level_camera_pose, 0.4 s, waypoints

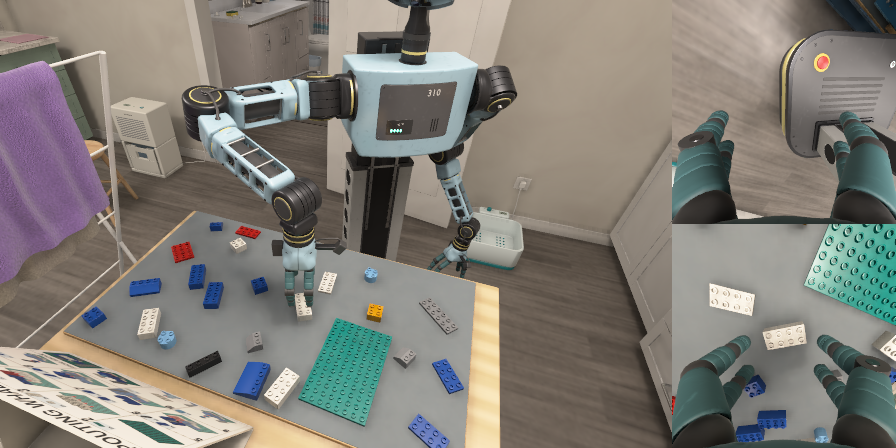R -58 588 525, 1 100 0, 1 0 -100, 69, tips 18 -42 131, 19 42 131, -19 42 131, -19 -42 131. L 461 1030 1002, -17 98 -3, -96 -18 -20, 112, tips 19 66 131, 19 -66 131, -19 -66 131, -19 66 131. Base. Camera 1499, 2 62 78, 100 -3 0
R486647381501600500501500400069t500500500i500500500m500500500r500500500 L615758500483598497404482480112t500500500i500500500m500500500r500500500 B500500500

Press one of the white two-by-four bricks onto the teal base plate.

R481652380499600500519500402069
